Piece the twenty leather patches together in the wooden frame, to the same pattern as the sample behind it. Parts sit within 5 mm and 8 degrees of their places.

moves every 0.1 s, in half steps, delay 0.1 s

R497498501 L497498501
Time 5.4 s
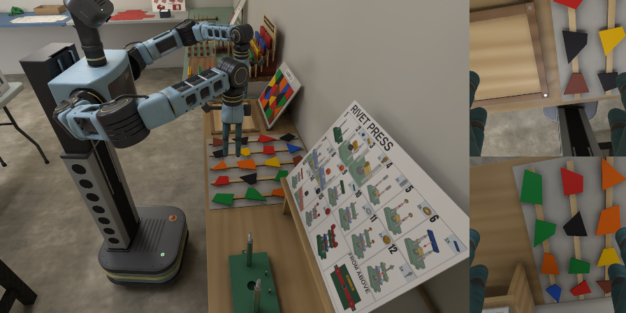C539 R500626423500600500504500600112t519434631i519566631m481566631r481434631e439582379 L508627520500600500497500400112t519566631i519434631m481434631r481566631e448583567

B503497497
B509488491
R499500497 L499500497 B519475482
B527463474
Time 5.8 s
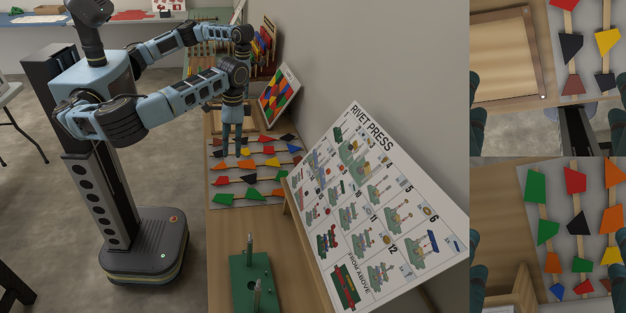C539 R501625420500600499505501600112t519434631i519566631m481566631r481434631e439582377 L510627517500600499495499400112t519566631i519434631m481434631r481566631e450583565

B533455468
B536451465
B536450465
B533454468
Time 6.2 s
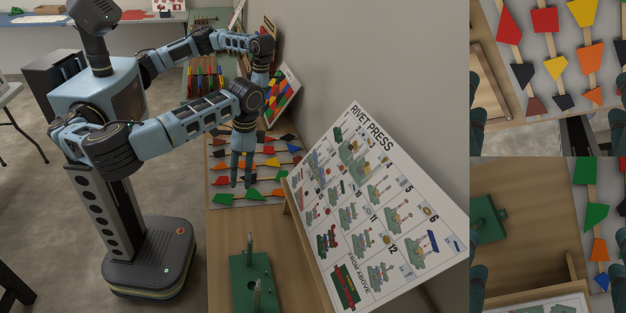C539 R509626386500600500515500599112t519434631i519566631m481566631r481434631e442582353 L527628482500600500486500401112t519566631i519434631m481434631r481566631e469583540

B527462473
B520473480
B511486489
hold
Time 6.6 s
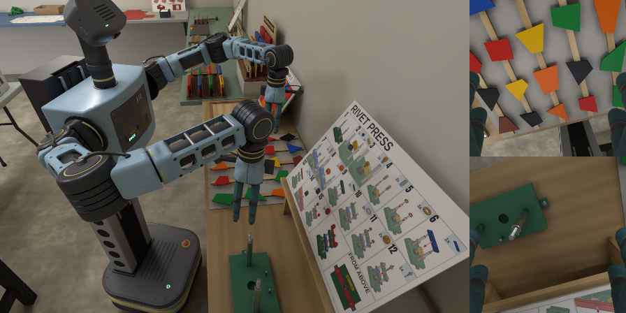C539 R511626361500600501521499598112t519434631i519566631m481566631r481434631e442582331 L536627456500600501479501402112t519566631i519434631m481434631r481566631e484583516

hold
hold
hold
hold
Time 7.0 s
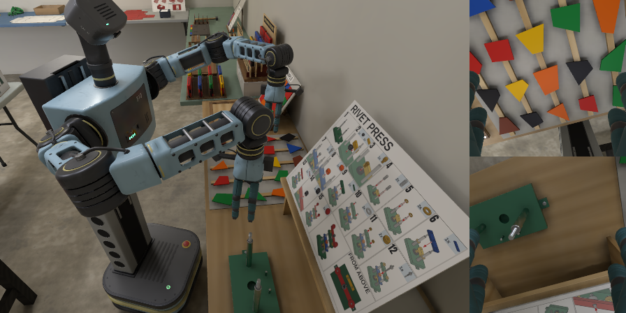C539 R511625364500600500521500598112t519434631i519566631m481566631r481434631e443582330 L535627458500600500479500402112t519566631i519434631m481434631r481566631e485583514

hold
hold
hold
hold
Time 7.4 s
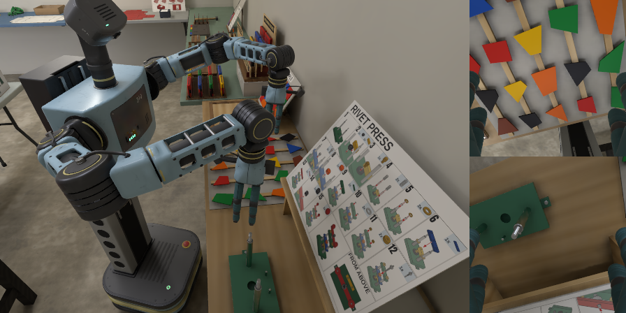C539 R511626362500600500522500598112t519434631i519566631m481566631r481434631e443582330 L536627456500600500479500402112t519566631i519434631m481434631r481566631e486583514

hold
hold
R495500482500504500500 L495490507
R490500467500508500500 L489482519500496500500
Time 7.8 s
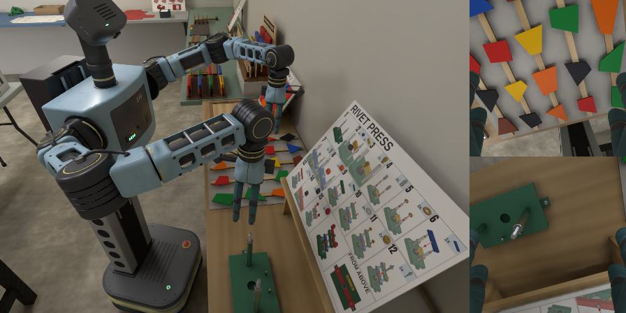C539 R511625362500600500522500598112t519434631i519566631m481566631r481434631e443582330 L536627457500600500479500402112t519566631i519434631m481434631r481566631e486583514

R483500449500514500500 L474476550499480502500
R479502438500516500500 L459478578500458504500
R474502431500518500500 L446484607500428509500
R469504427498520499500 L436490625500406511500
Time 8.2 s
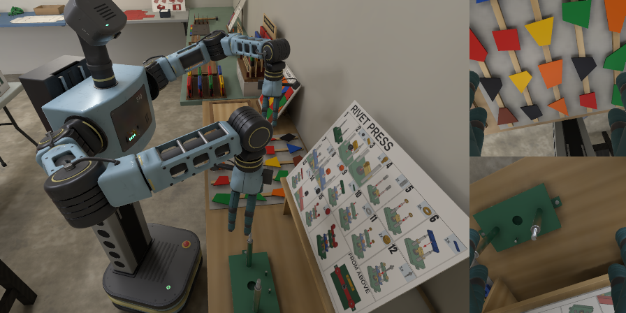C539 R509626354500600500529500596112t519434631i519566631m481566631r481434631e439583327 L532624465499600500492500400112t519566631i519434631m481434631r481566631e483582520

R460504423498522499500 L435494627498390514500
R452504422498524499500 L436496620496382514500
R441504421500524500500 L441498609494380515500
R432504422500526500500 L446498603492380512500e423528580
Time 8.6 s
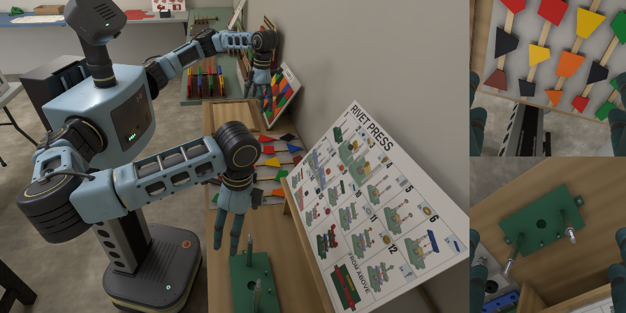C539 R503627342500600500540500592112t519434631i519566631m481566631r481434631e432585321 L522623485494600495550499414112t519566631i519434631m481434631r481566631e473585537

R422504424499526502500 L451498596491380511500e419534574
R415504430499526502500 L454498593489380510500e416534566
R406504436499526502500 L459498591488380508500e414546560
R400504445500528500500 L463496593487380505500
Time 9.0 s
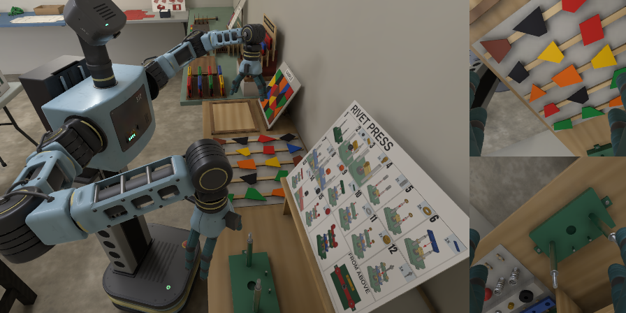C539 R491627329500600500553500585112t519434631i519566631m481566631r481434631e419588314 L514623500495599485593499464112t519566631i519434631m481434631r481566631e459591550

R393504455500528500500 L467496595487380501500
R389504464499528502500 L466496596487382499500
R387504474499526502500 L465498603488382497500
R385506482501526503500 L465498609489382495500e410564519
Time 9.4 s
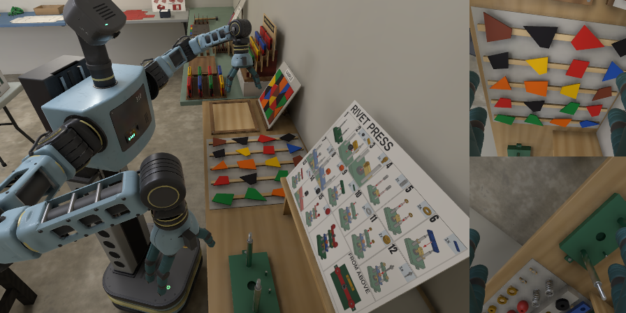C539 R474628322501600500566500575112t519434631i519566631m481566631r481434631e403594310 L509622516508597478595499531112t519566631i519434631m481434631r481566631e444600558

R385504493501526503500 L462498616490382493500
R387504503501524503500 L457498621491382491500
R391504513499524502500 L451500631491382490500e402548500
R398504518499522502500 L446500638494384489500e397524496
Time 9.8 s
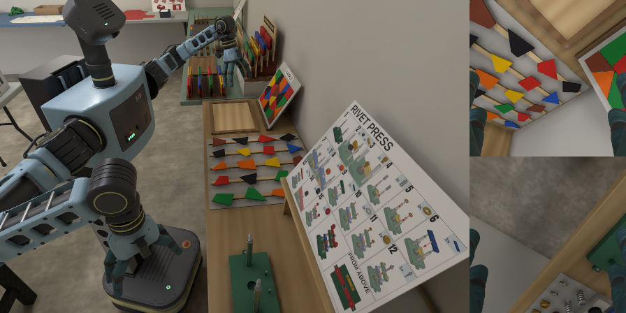C539 R457629320501600500575499566112t519434631i519566631m481566631r481434631e386602310 L504622532524595482562500579112t519566631i519434631m481434631r481566631e429610561

R404504525499520502500 L445498635498394490500e398498494
R414502527501518503500e427522527 L447496625501412492500e407486492
R423502531501516503500e431508528 L457496597502438495500
R435502528501514503500e435498528 L470496568502460496500
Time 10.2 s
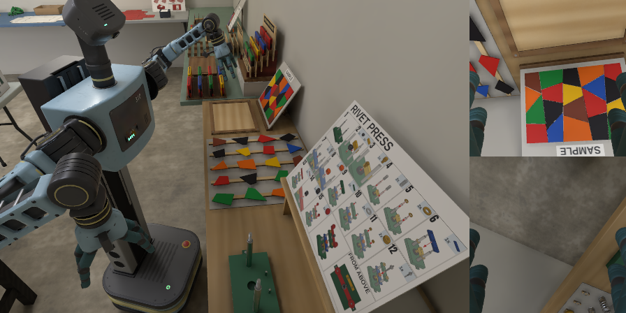C539 R441630324501600499582500557112t519434631i519566631m481566631r481434631e374609314 L496622554536593497505501600112t519566631i519434631m481434631r481566631e413613560

R455502522501510503500 L484498537
hold
hold
hold
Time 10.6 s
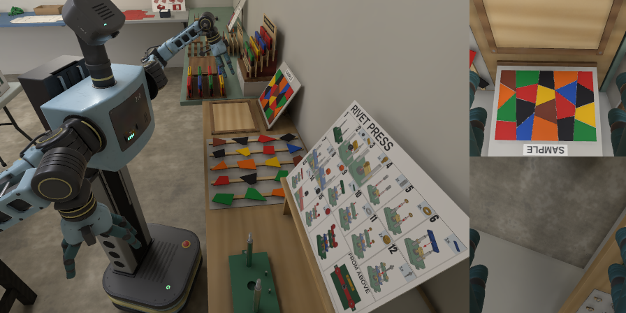C539 R433630328500600500586500551112t519434631i519566631m481566631r481434631e365609318 L492622563538592504488501599112t519566631i519434631m481434631r481566631e407612559

L501500498
hold
L499500493t500488500i500512500m500512500r500488500
L500500480500504500500
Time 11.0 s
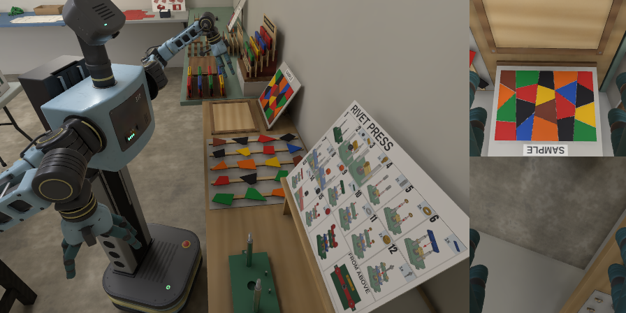C539 R433630328500600500586500551112t519434631i519566631m481566631r481434631e365609318 L492622563538593504488500599112t519565631i519434631m481434631r481566631e407612559

L501500452501514503500t500489500i500511500m500511500r500489500
L502500418500528504500t500489499i500510499m500510499r500489499e505478502
L503500381500544509500t500489500i500511500m500511500r500489500e519476506
L503500350501560512500t500489500i500511500m500511500r500489500e537476510
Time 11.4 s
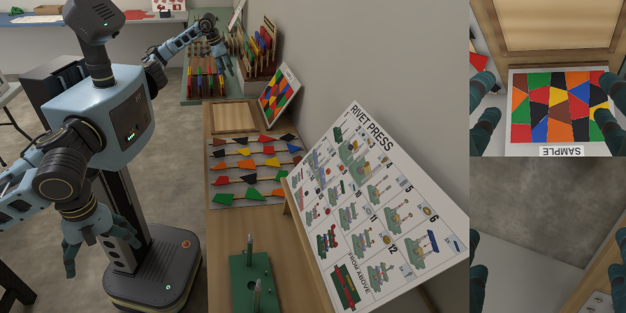C539 R433630328500600500586500551112t519434631i519566631m481566631r481434631e365609318 L493622555537593502497500600083t519549631i519449631m481449631r481550631e408611560

L503502331502574514500t500489500i500512500m500512500r500488500e567480512
L501502321503584517500t500495500i500510500m500510500r500490500
L498504317505594518500t500495500i500504500m500504500r500496500
L493504318507600518500t500499500r500499500
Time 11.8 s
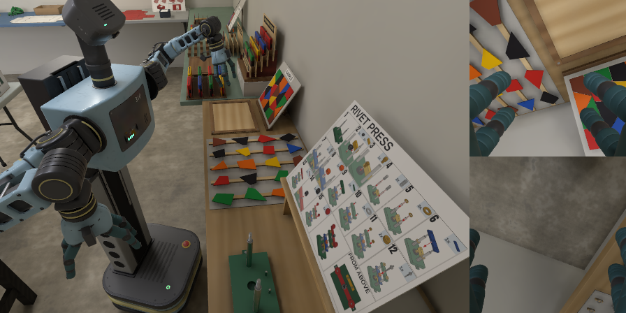C539 R433630328499600500586501551112t519434631i519566631m481566631r481434631e365609318 L493622527527596491536498593060t519538631i519462631m481462631r481538631e416607561

L490504320510606517500t500493499i500509499m500509499r500491499
L487504326514612517500t500499500i500501500m500501500r500499500
L486504330516616514500t500494499i500510499m500510499r500490499e666454447
L488504335519618511500t500502500i500498500m500498500r500502500e668452428
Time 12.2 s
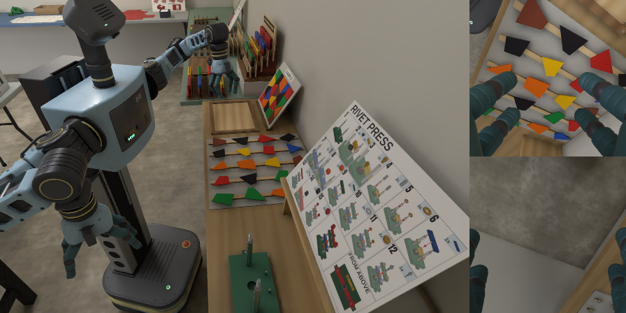C539 R433630328500600500586501551112t519434631i519566631m481566631r481434631e365609318 L492623498510599487582499557052t519534631i519466631m481466631r481534631e438601560

L491502338519616506500e660446407
L492500341521616503500
L496504341521616498500
L500514342519618496500
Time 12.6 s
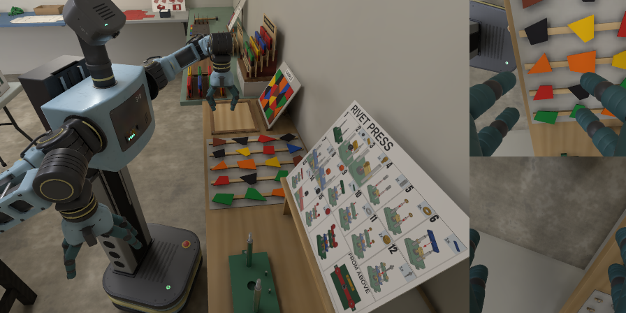C539 R433630328499600500586501551112t519434631i519566631m481566631r481434631e365609318 L490623472500600497600500494054t519535631i519465631m481465631r481535631e465592546

L502540352519616491500
L507576370518612488500
L509612397515606487500
L510640423511602485500e536544428
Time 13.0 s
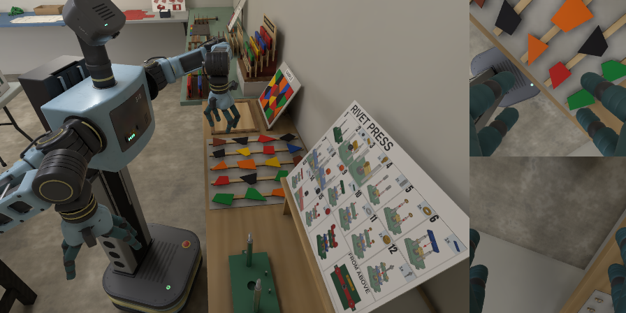C539 R433630327499600500586501551112t519434631i519566631m481566631r481434631e365609318 L492631449505600508576501436055t519535631i519465631m481465631r481535631e484589523

L510654448507596484500
L509662465505588483500
L507658475502578486500
L505646483501564487500e503574493
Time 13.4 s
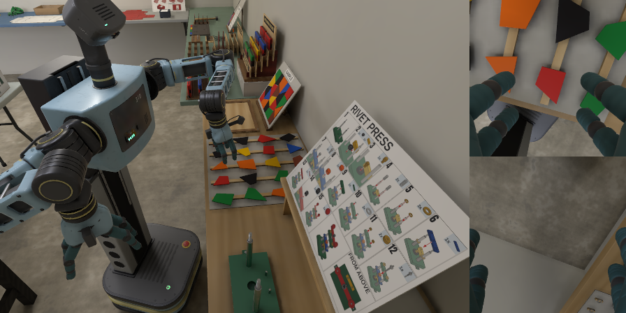C539 R433630327499600500586500551112t519434631i519566631m481566631r481434631e365609318 L494653440516598508539501408055t519535631i519465631m481465631r481535631e489597512

L502620490500548491500e500562496
L502586496499530493500
L500554500498516495500
hold
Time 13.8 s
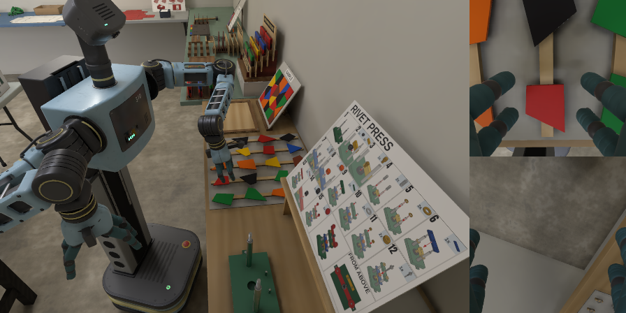C539 R433630327500600500586500551112t519434631i519566631m481566631r481434631e365609318 L495674438522597503510501400055t519535631i519465631m481465631r481535631e489607511

hold
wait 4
L498500504
L498498504
hold
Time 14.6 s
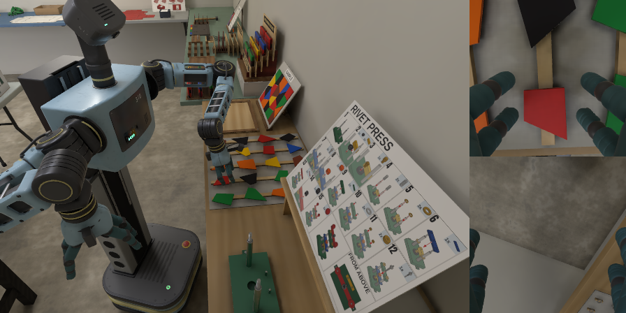C539 R433630327499600500586500551112t519434631i519566631m481566631r481434631e365609318 L495677438524597502507500400055t519535631i519465631m481465631r481535631e489609511

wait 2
L496506505500498500500i500501500m500501500r500499500
L495512507500496500500t500496500i500506500m500506500r500494500
L494518508i500503500m500503500r500497500
L496518505500496500500t500496500i500505500m500505500r500495500
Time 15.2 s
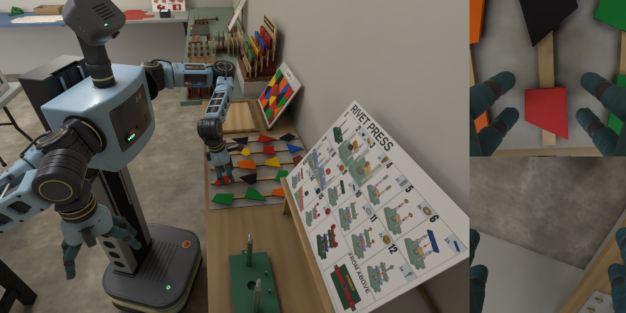C539 R433630327499600500586500551112t519434631i519566631m481566631r481434631e365609318 L494678438524597502507500400053t519535631i519466631m481466631r481534631e489609511

L498514504t500496500i500504500m500504500r500496500
Lt500488500i500512500m500512500r500488500
L501502503t500488500i500512500m500512500r500488500
L501498503t500492500i500508500m500508500r500492500
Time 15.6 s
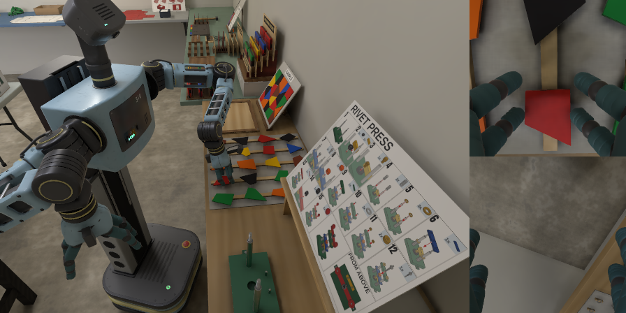C539 R433630327499600500586500551112t519434631i519566631m481566631r481434631e365609318 L494680438524597503509501400039t519527631i519472631m481472631r481527631e489610511

L503498503t500497499i500506498m500506498r500493498
Lt500498499i500505498m500506498r500494498
Li500504499
L501496503t500499500
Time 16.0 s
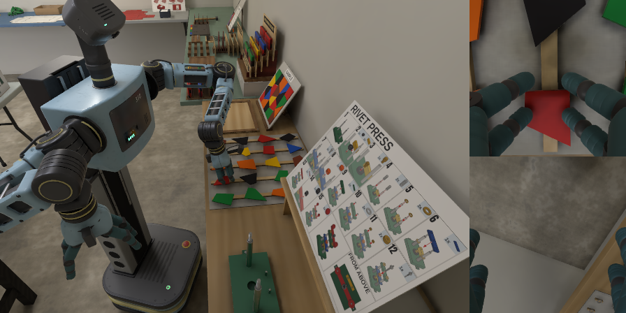C539 R433630327499600500586500551112t519434631i519566631m481566631r481434631e365609318 L495680439524597503509501400021t519519630i519482630m481478631r481521631e489610511

L500486504
L501476512498498499500
L505470539498488499500
L508472576500476500500
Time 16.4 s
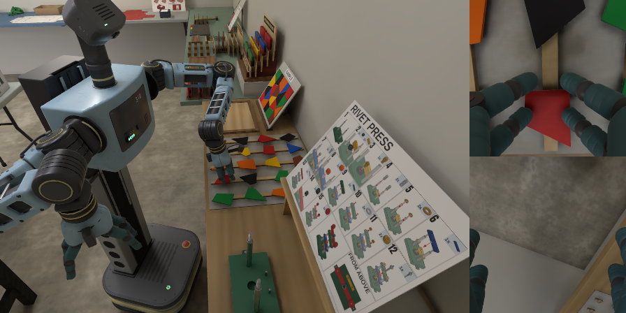C539 R433630327499600500586500551112t519434631i519566631m481566631r481434631e365609318 L495678439524597503509500400017t519518630i519484630m481478631r481521631e489610512

L508480620500456500500
L504488648500440500500
L496494667500426500500
L489498672502416501500
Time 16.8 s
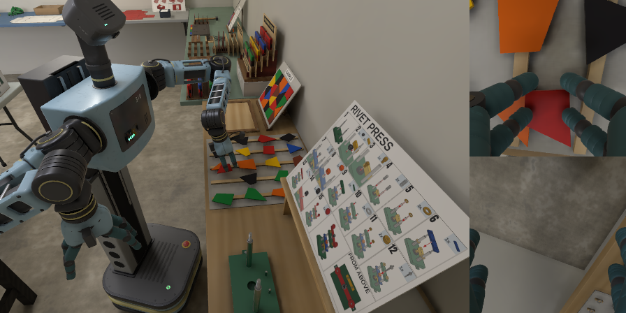C539 R433630327499600500586500551112t519434631i519566631m481566631r481434631e365609318 L496675455523597506529499404017t519518630i519484630m481478631r481521631e483608526

L481500675502406501500
L478500674502400501500
L471500673502392501500
L468500672502388501500
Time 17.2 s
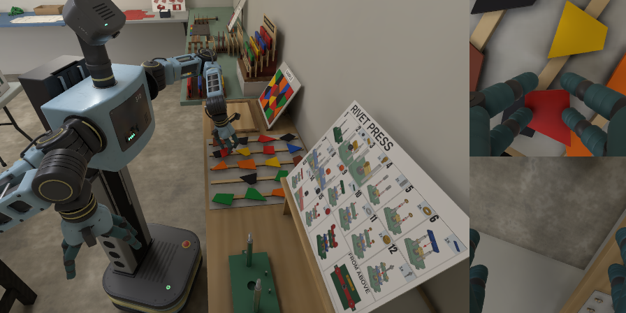C539 R433630327500600500586500551112t519434631i519566631m481566631r481434631e365609318 L494674483517597516571499430017t519518630i519484630m481478631r481521631e466607547

L464500670502384501500
L463500667502382501500
L462500665502380501500e368490536
Re503508499 L461498662502380501500e376494524
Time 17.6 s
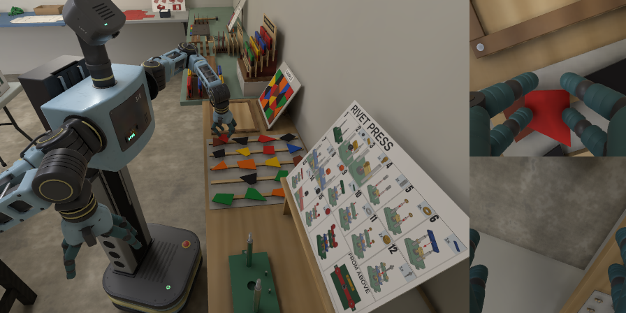C539 R433630328499600500586500551112t519434631i519566631m481566631r481434631e365609318 L489674510504597523599499486017t519518630i519484630m481478631r481521631e443605559

L460498659502380501500e387498513
L459498657501382503500e402498505
L460502655501386503500e418502498
L461500653502390501500
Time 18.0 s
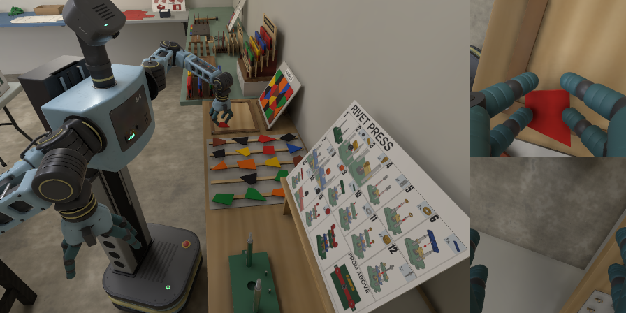C539 R433630328499600500586500551112t519434631i519566631m481566631r481434631e366610317 L482674536489597520586500550017t519518630i519484630m481478631r481521631e424604562

L463500652502396501500
L465500653502400501500
L467502654502408501500e476502496
L468504650502418501500e492506499
